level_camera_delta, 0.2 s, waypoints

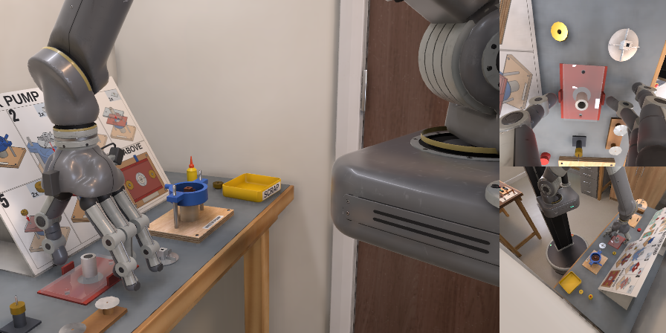R -247 336 693, 0 100 0, 92 0 -38, 90, tips 0 -60 176, 30 95 176, 0 53 178, -30 96 176. Base. Camera 1192, 0 27 96, 100 1 0

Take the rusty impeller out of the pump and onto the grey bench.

R499483500500500500508t500497500i500514493m500507500r500513493 B500500500
